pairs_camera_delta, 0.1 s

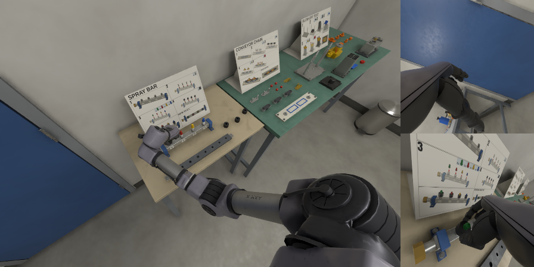R -159 35 839, -1 56 83, 28 -79 55, 14, tips 14 27 124, 22 66 125, 5 45 63, -12 43 56, -28 40 51. L -500 541 511, -67 56 50, 66 75 3, 96, tips 15 12 123, 26 -105 124, 5 -106 125, -16 -106 122, -40 -102 103. Base. Head -53 56. Camera 1655, 0 -56 -83

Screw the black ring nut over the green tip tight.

R: position x=-1 y=+0 z=+0 rotation rx=+0.1 ry=+15.1 rz=+20.6 grip=-14 thumb thumb_x=+3 thumb_y=+13 thumb_z=-3 index index_x=-1 index_y=-11 index_z=-3 middle middle_x=+0 middle_y=+0 middle_z=+0 ring ring_x=+0 ring_y=+0 ring_z=+0 little little_x=+0 little_y=+0 little_z=+0 | L: position x=+0 y=+0 z=+0 rotation rx=+0.1 ry=+0.1 rz=+0.0 | base forward=+0 left=+0 turn_left=+0.0
